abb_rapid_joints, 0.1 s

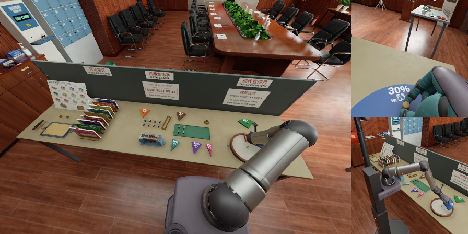R joints 46 74 14 82 48 -40 -2, 547 -432 920, 42 -18 -89, -7 -98 16, 2, tips 15 35 124, 16 58 126, 6 45 63, -10 43 56, -22 42 51. Torso joints 876. Base. Head 8 51. Camera 18 162 1756, 62 9 -78, 14 -99 0
MoveAbsJ [45.8,73.6,13.9,82.2,47.9,-40.2,-2.1], vmax, fine, tool0;
g_MoveTo 1.5;
Set_thumb [15.1,34.8,124.0];
Set_index [15.9,57.5,125.5];
Set_middle [6.4,45.2,62.6];
Set_ring [-10.0,43.2,55.7];
Set_little [-22.0,41.6,51.2];
Set_torso [876.2];
Set_base [0.0,0.0,0.0];
Set_head [7.9,51.0];

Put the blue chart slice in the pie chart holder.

MoveAbsJ [46.1,75.5,14.0,81.6,44.7,-40.6,0.4], vmax, fine, tool0;
g_MoveTo 0.0;
Set_thumb [16.9,47.5,119.7];
Set_index [17.9,45.2,121.3];
Set_middle [6.4,45.2,62.4];
Set_ring [-10.1,43.5,55.5];
Set_little [-21.3,40.8,51.3];
